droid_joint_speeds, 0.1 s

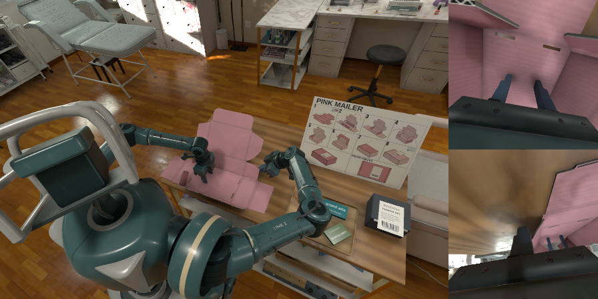R joints 67 40 -82 66 120 -64 -81, 544 -165 27, -2 67 -74, -100 -3 1, 0. L joints 76 22 -96 96 76 -80 -14, 428 47 15, 0 0 -100, 100 2 0, 46. Torso joints 426. Base. Camera -60 -378 897, 56 36 -74, 43 -89 -10

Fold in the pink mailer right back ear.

[0.19, 0.48, -0.14, 1.19, -0.42, 0.31, 0.92, 1.00, 0.00, 0.01, 0.00, 0.00, 0.00, 0.01, -0.01, 0.58, 0.000, 0.000, 0.000, 0.00]
